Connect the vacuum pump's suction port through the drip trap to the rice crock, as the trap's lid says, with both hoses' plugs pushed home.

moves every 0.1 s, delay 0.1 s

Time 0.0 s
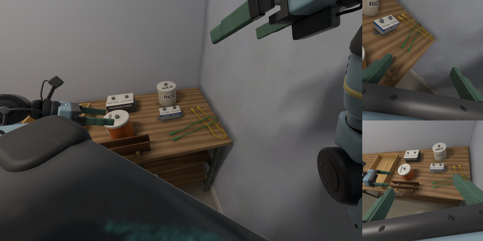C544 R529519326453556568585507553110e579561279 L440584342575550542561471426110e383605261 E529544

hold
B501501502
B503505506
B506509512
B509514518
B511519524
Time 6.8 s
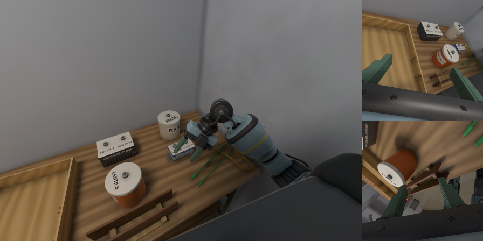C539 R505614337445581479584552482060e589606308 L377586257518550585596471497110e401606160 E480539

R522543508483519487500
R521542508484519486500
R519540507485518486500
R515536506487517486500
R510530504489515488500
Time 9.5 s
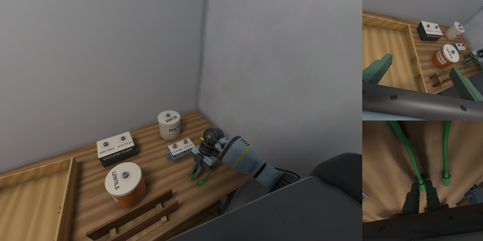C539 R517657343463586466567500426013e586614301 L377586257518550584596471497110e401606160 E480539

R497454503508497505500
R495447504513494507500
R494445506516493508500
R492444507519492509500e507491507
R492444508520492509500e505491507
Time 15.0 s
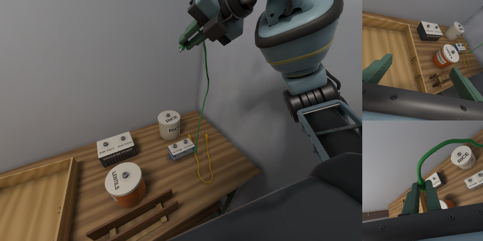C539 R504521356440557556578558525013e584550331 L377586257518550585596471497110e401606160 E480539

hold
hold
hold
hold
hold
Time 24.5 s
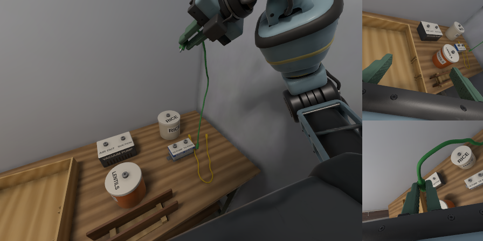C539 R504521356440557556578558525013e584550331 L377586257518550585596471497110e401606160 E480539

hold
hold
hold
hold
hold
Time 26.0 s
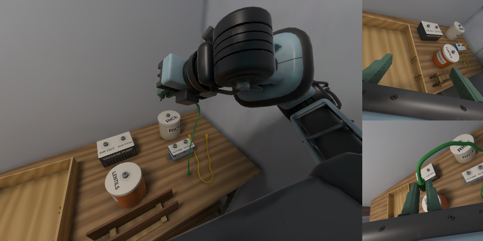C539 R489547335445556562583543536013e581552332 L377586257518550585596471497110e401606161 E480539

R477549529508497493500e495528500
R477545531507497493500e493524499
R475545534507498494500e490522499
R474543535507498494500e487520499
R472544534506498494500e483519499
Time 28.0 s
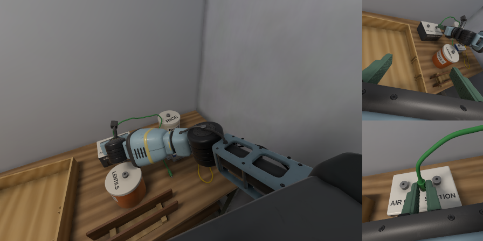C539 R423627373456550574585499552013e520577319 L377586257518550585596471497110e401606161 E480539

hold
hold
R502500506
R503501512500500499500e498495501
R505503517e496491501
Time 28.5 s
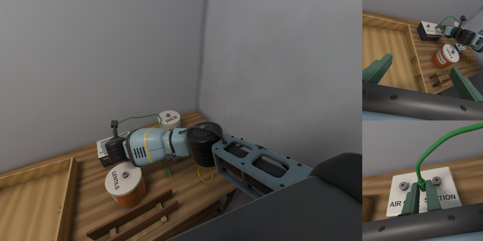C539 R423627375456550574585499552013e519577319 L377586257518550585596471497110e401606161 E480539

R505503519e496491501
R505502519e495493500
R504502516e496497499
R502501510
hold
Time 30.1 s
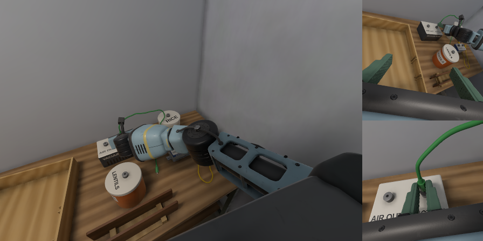C539 R425630384456549575586498552013e517575318 L377586257518550585596471497110e401606161 E480539

R500506499499500499500
R500508499
R500509499498500499500
R501511498497500499500
R501513498
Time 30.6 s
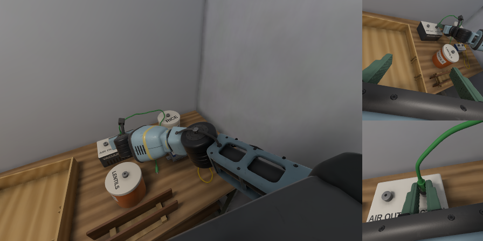C539 R425631385456549575586498552013e516576317 L377586257518550585596471497110e401606161 E480539

R501515498497500498500
R501516497496500498500
R501518497495500498500
R501520497494500497500
R501519497
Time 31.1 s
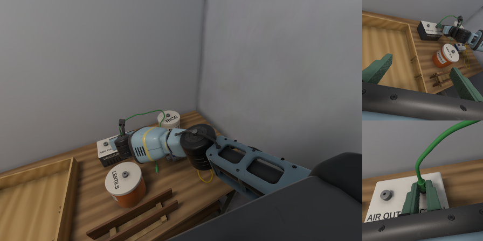C539 R425633385456549575586498552013e515577316 L377586258518551584596471497110e401606161 E480539

R501521496495500497500
R502523496494500497500
R501525495
R501525496
R499502502500500500500 L499501503
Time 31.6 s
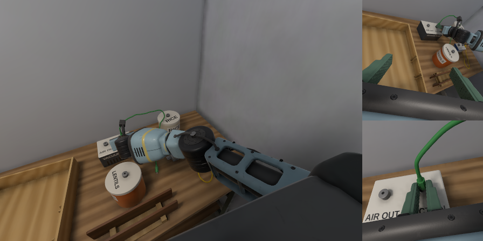C539 R425634385456550575586499551014e514578316 L377586258518551584596471497110e401606162 E480539

L498502503
L499499502500500500500
L500498500
hold
hold
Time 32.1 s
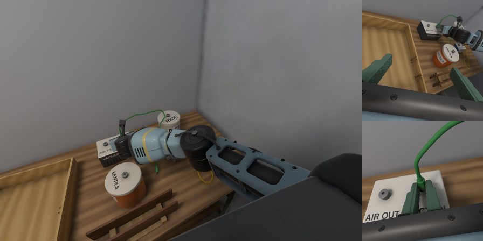C539 R425634384456550575586499551013e515578316 L378586257518551584596471498110e401606161 E480539

R499500502
R499498502
hold
hold
R499498502
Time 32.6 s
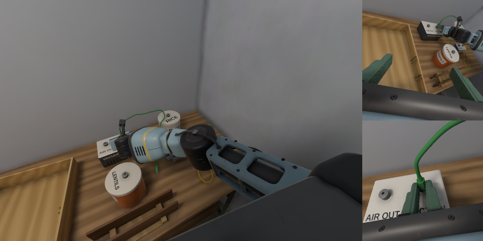C539 R426634384456551574586499551013e516577316 L378586257518551584596471497110e401606160 E480539

hold
R500500500500500500500
hold
hold
hold
R500500499501500500517
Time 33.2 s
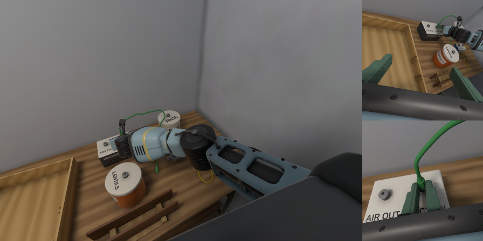C539 R426634384456551574586499551013e515577316 L377586257518551584596471497110e401606160 E480539

hold
hold
hold
R500502500500500500504
R503499496
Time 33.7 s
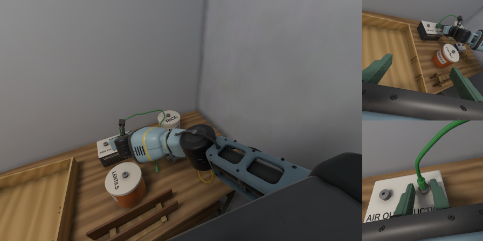C539 R425633384456550574586498551030e515577316 L377586257518551584596471498110e401606161 E480539

R506495491e511488512
R512487485499500500500e519479520
R518480478497499500526e529475524
R527479476491498500500e540473526
R536482476483497500500e549471525
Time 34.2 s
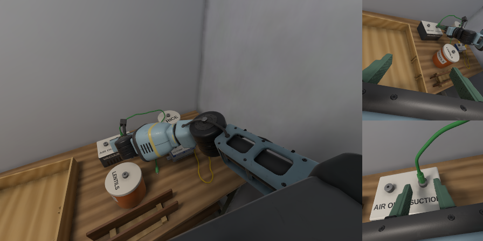C539 R431626376455552572585500552056e529566326 L378586257518551584596471497110e402606160 E480539

R544491476478496500500e554474522
R546497476476495499500
R546504476476495498500 L500500500
R545508477476496498500
R544514478475497498500
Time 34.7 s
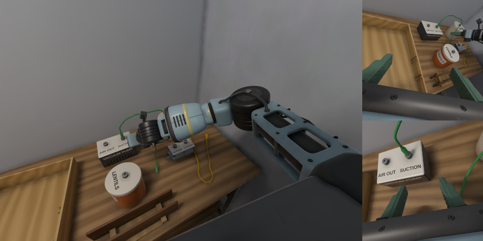C539 R453623365452574546582519555060e551557334 L377586257518551584596471498110e401606160 E480539

R542518480475497497500
R538524481476497497500
R532529483477497496500
R522530487480497497500
R512529491485498498500e500518498
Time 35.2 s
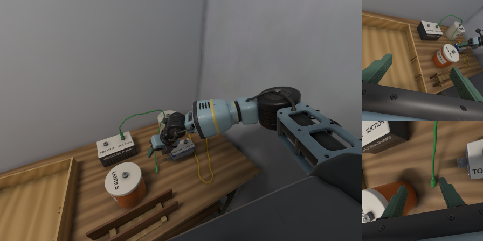C539 R475636354455589504580538546060e570561334 L377586257518551584596471498110e401606160 E480539

R505524494490499498500
R500515497495499498500
R499508499
R500504499499500500500
hold
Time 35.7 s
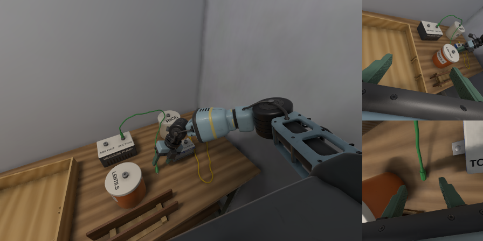C539 R477645351458590491580542542060e568566333 L378586257518551584596471498110e401606160 E480539

hold
R499501500500500499466
R497504500499502496500
R495508501497504492500
R492512501496505488500
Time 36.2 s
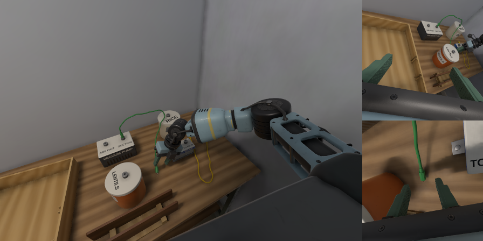C539 R477646351460591490582541541040e566566333 L377586257518551584596471498110e401606160 E480539

R490515500495506486500
R490516500495506486500
R491516500496506488500
R495513499498504493500
R499510499499501498474
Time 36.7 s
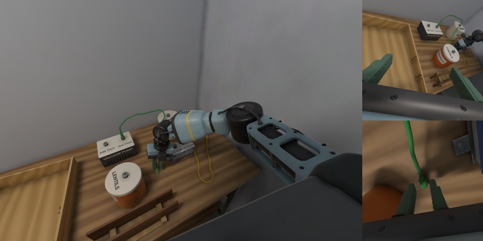C539 R472654351480597485593523528026e547569331 L378586257518551584596471498110e402606160 E480539

R500505501
hold
R500501500
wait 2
R502495502
R504487505
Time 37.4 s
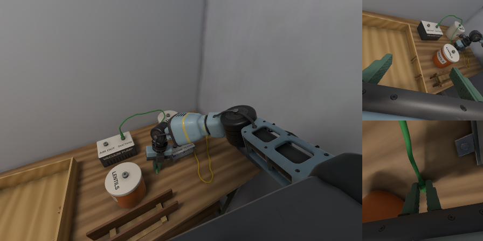C539 R471657351482597484594522527013e545571330 L377586257518551584596471498110e401606160 E480539

R506474509501495503500
R507466511501490507500
R506467511502484513500
R505473509503479517500
R504478507505477518500
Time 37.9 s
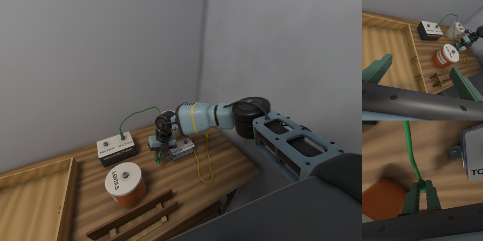C539 R475642356471594483583533545013e557565333 L377586257518551584596471498110e401606160 E480539

R504481507506477518500
R504483506508478519500
R505485506509479519500
R506488505510479519500
R507489505511480520500
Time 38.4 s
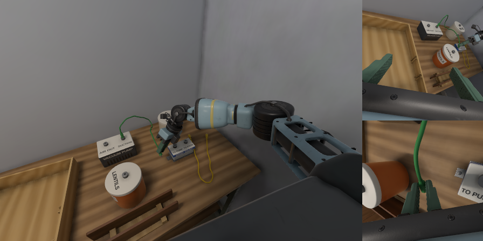C539 R477633360451585480548546575013e569568332 L378586257518551584596471498110e401606160 E480539

R508491505513481520500
R510492505514481520500
R513494505515482520500
R516496505515484520500
R519499505516485519500
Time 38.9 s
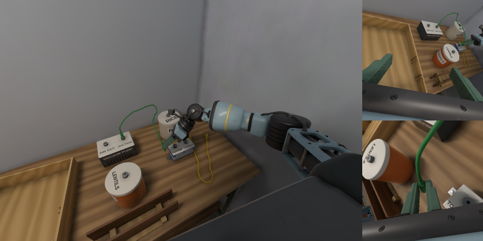C539 R483628362430568478501532595013e581576328 L378586257518551584596471498110e401606160 E480539

R522502504516487518500
R523504503513490515500
R522505503510493511500
R516504502507495507500
R510504501504497504500
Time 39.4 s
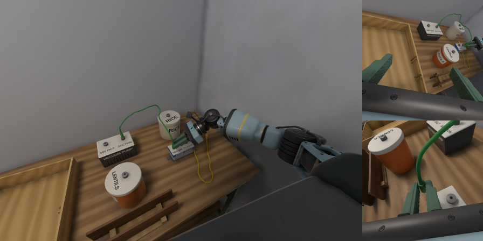C539 R495629365418552477475504597013e591585321 L377586257518551584596471498110e401606160 E480539

R505502501
hold
hold
hold
hold
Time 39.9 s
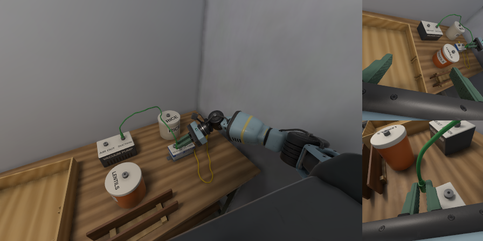C539 R497630365416550477473499596013e592586320 L377586257518551584596471498110e401606160 E480539

hold
hold
hold
R499501504
R497503509
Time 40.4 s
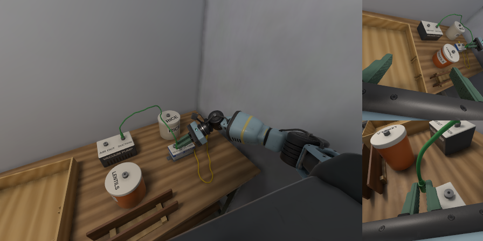C539 R497630365416550476473499596013e592586320 L378586257518551584596471498110e401606160 E480539

R495504514
R495504517
R495505519501500501500
R495506520
R495506516
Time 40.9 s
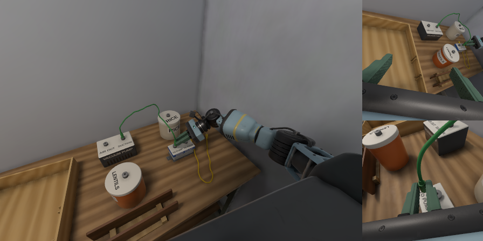C539 R495633374416549476472499596013e580588324 L377586257518551584596471498110e401606160 E480539

R497504510
R499504504
R500503501
R500502500
hold
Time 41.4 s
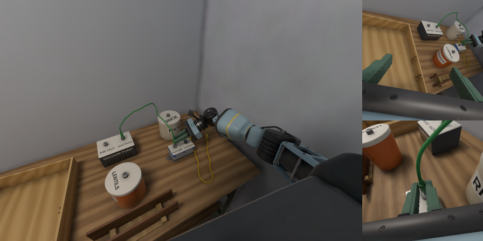C539 R494634377416549477472499596013e576588325 L378586257518551584596471498110e401606160 E480539

hold
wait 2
R501501499
R501503500499500500500
R501505500
R500506500
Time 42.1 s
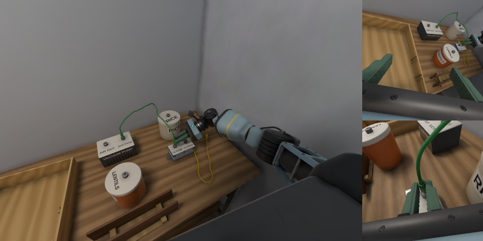C539 R494636377416549476472499596013e575588325 L377586257518551584596471498110e401606160 E480539

R500506500500500499500
R501506499
R501508498500500498500
R501510498
R502511498500500497500
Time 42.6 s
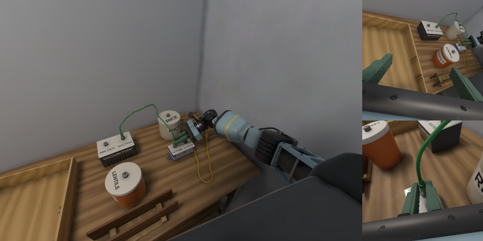C539 R494637378416549477473499596013e574589325 L377586257518551584596471498110e401606161 E480539

R502513497
R502515497500499496500
R503517497
R503518496499499495500
R503518496499500495500
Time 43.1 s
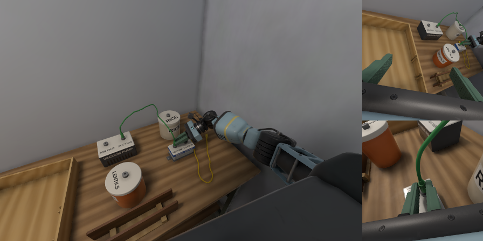C539 R494639378416549477473499596013e573589325 L377586257518551584596471498110e401606161 E480539

R503520496500500494500
R504523495500499493500
R504525495
R504527495
R504527495
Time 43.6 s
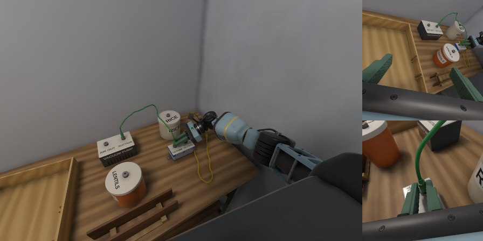C539 R494640378416549477473499596014e573590325 L377587257518551584596470498110e401606161 E480539

R504526495
R504526495500499493500
R500501501500500500500 L500501502
L500501503
L500498502500500500500
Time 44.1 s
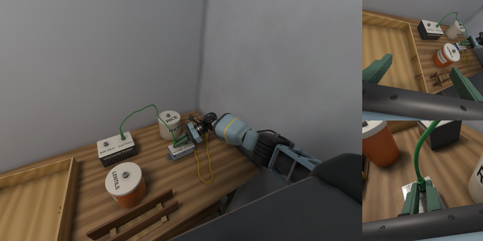C539 R495641377416548477473499596013e573591324 L378587257518551584596470498110e402606160 E480539

R500501501
hold
hold
R500500501
hold
hold
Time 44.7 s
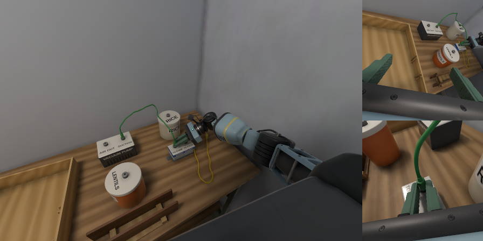C539 R494641377416549477473499596013e573590324 L377586257518551584596471498110e401606160 E480539

R500500501500501500517
hold
hold
R500501500
R503499501499500500504
R510495502
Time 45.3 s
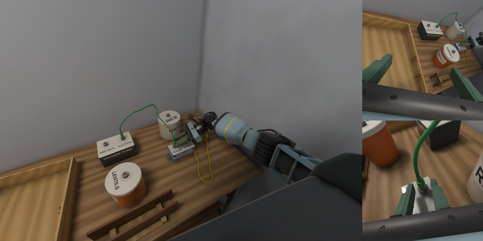C539 R494640378416549478474499596030e573590324 L377586257518551584596471498110e401606160 E480539

R517490507503499500500
R522483513507498499500
R522481517514497496500
R518487518523495494500
R513493518528492492500
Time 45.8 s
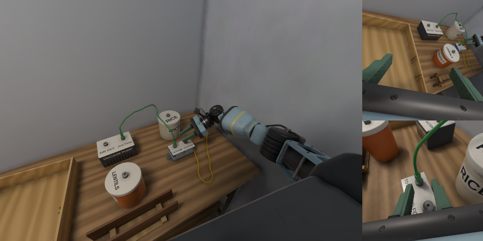C539 R503633383418554481471489595034e579585325 L377586257518551584596471498110e401606160 E480539

R512497517529491490500
R511499517528490489526
R511501517528489488500
R510502516527488487500
R510504515525487485500
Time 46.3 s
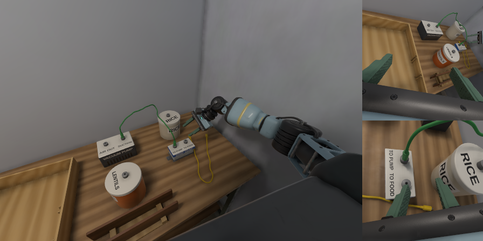C539 R510631393432573503450451571056e586579326 L377586257518551584596470498110e401606160 E480539

R509505515524487484500
R509505515523486483500
R509506514522485482500
R507508513520485481500
R506510512519485480500
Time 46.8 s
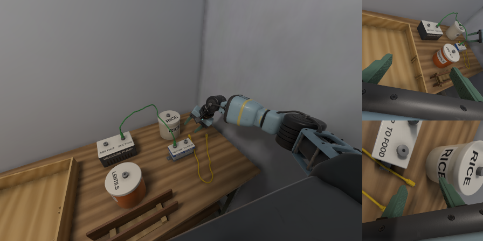C539 R515633401453585524420448529060e587574327 L377586257518551584596470498110e401606160 E480539

R506511511518485478500
R505512510516485478500
R503513509514485478500e484495505
R501514507512487480500
R498515503509490484500
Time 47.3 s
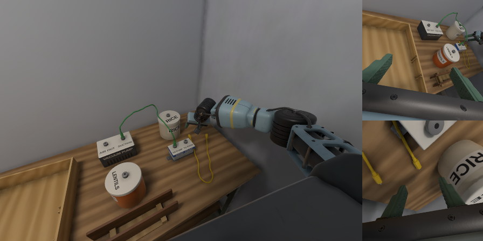C539 R518639407479588542402482491060e581572330 L377586257518551584596471498110e401606160 E480539

R497515499505494489500
R496512498
R497509498
hold
hold
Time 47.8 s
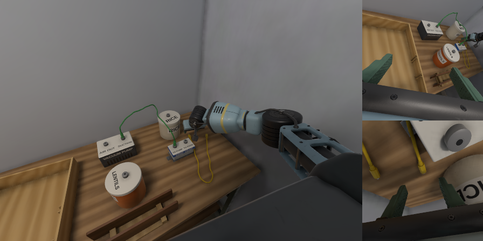C539 R516646407490587549402500480060e575573330 L377587257518551584596470498110e401606160 E480539

hold
R499505500500499500466
R499509501
R499514501
R499516501
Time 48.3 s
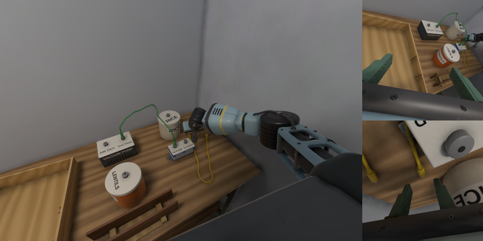C539 R516649407489587549402500479035e574575330 L377587257518551584596470498110e401606160 E480539

R498518501500499500500
R499517501
R500514501
R499510502500500500474
R500506501
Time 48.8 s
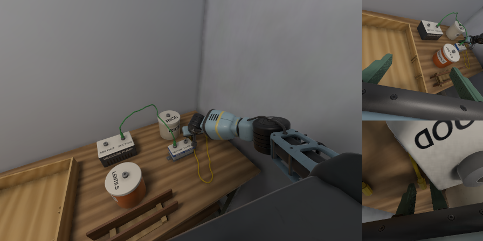C539 R515657408489587549402500478026e570579329 L377587257518551584596470498110e401606160 E480539

hold
hold
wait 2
R500494499
R501485497
R500468495
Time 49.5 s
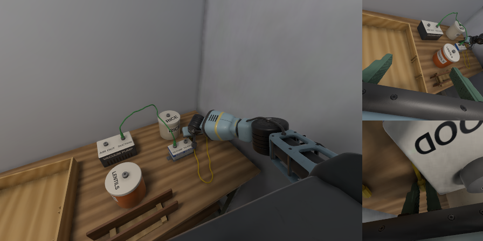C539 R515656408489587548402500478013e571578329 L377587257518551584595470498110e401606160 E480539

R499456492
R494448489
R490447488500501501500
R487452489499508508500
R485460490497515515500
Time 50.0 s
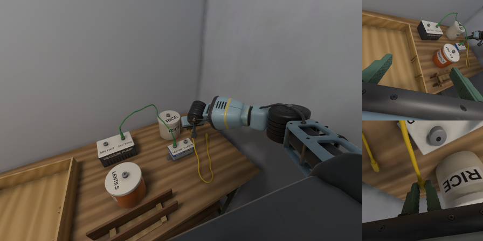C539 R513634403489586549402499479013e579568331 L377586257518551584596470498110e401606160 E480539

R485470492496519519500
R485476494496520521500
R486482495495521521500
R486485496494521522500
R486488497493520522500
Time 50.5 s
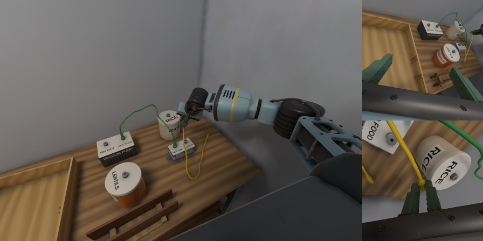C539 R505617399476584549407465514013e583565331 L377587257518551584596470498110e401606160 E480539

R487490497492520522500
R487491497491519521500
R488492498490519521500
R488493499489519521500
R488494500489519522500
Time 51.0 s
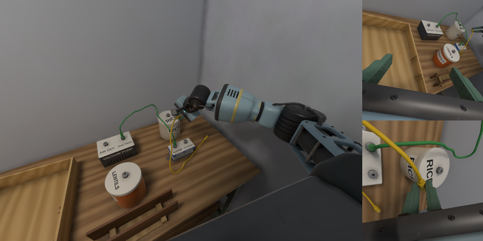C539 R498612397460578548440438551013e585569329 L377587257518551584596470498110e401606160 E480539

R489495500488518521500
R489496500487517521500
R489497501486517521500
R490498502486517521500
R490498503485516521500
